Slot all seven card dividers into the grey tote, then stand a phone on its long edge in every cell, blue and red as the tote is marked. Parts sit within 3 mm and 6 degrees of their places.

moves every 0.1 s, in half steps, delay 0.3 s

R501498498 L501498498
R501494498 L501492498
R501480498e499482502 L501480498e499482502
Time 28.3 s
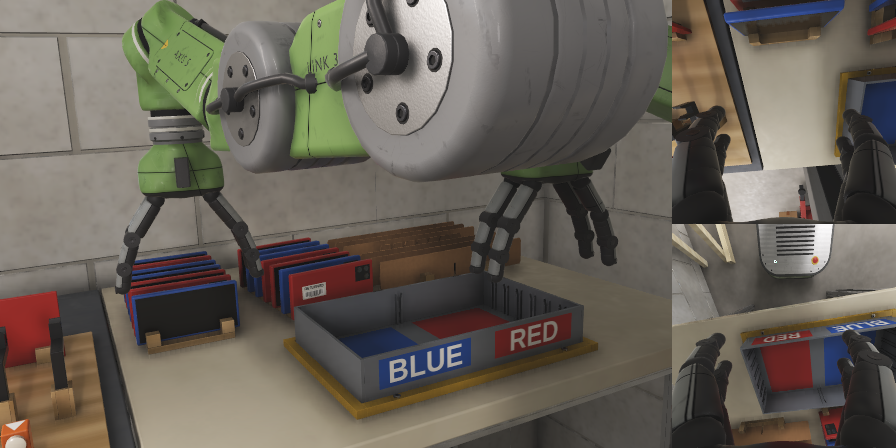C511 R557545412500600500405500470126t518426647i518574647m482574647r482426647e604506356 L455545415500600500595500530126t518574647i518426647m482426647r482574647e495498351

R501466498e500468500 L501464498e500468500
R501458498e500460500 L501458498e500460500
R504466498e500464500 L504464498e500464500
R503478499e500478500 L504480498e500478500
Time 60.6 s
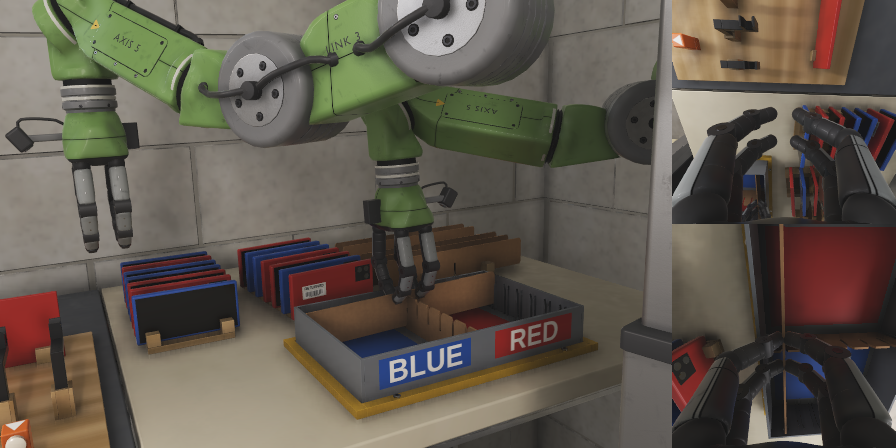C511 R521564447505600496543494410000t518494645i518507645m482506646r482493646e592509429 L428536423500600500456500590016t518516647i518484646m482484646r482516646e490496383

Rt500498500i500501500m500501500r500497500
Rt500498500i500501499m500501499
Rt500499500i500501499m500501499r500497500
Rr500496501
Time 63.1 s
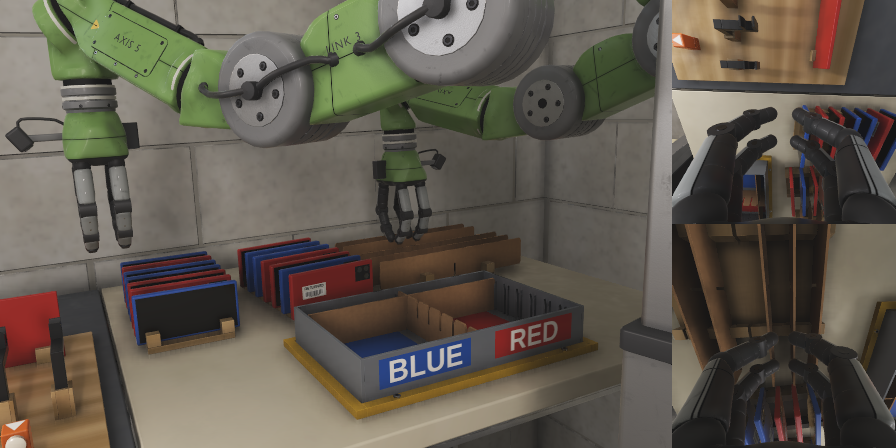C511 R527557510502600497544497410010t518487646i518513646m482513647r482486647e574502452 L428536423500600500456500590016t518516647i518484646m482484646r482516646e490496383

R509506583
R506506561503500502500
R505504536
R502500514
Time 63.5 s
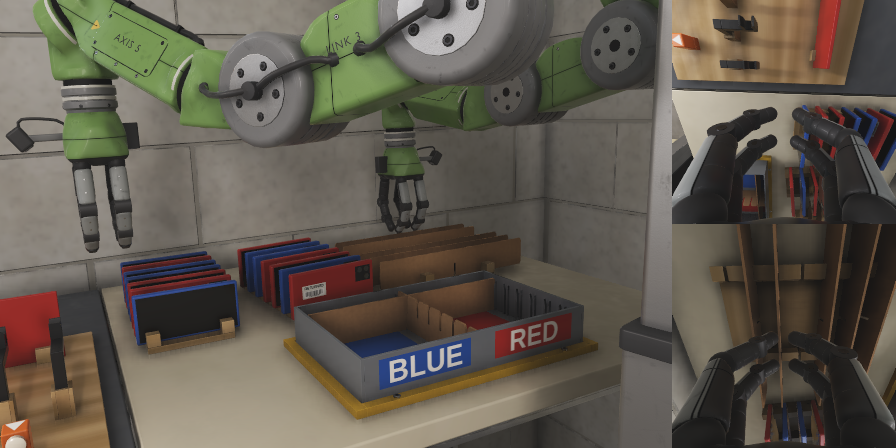C511 R529558535501600498545498411010t518487646i518513646m482513647r482486647e568496471 L428536424500600500456500590016t518516647i518484646m482484646r482516646e490496383

hold
hold
R501500498
hold
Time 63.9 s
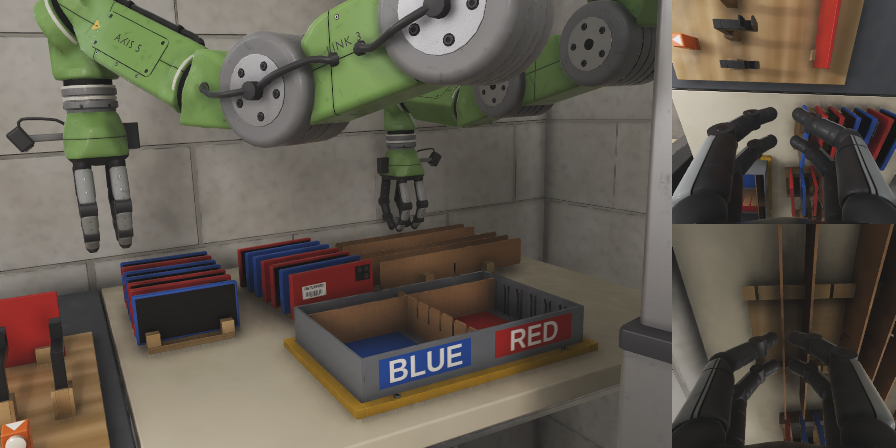C511 R530559542500600499545499411010t518487646i518513646m482513647r482486647e567495475 L429536424500600500456500590016t518516647i518484646m482484646r482516646e490496383

hold
hold
hold
R500506497
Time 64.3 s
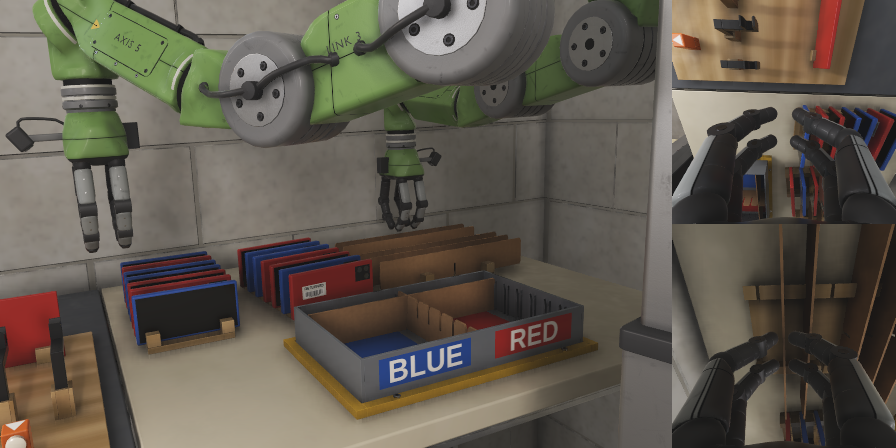C511 R530559542500600500545500411010t518487646i518513646m482513647r482486647e567495475 L428536423500600500456500590016t518516647i518484646m482484646r482516646e490496383

R500514497
R500520497
R501522498
R502516497
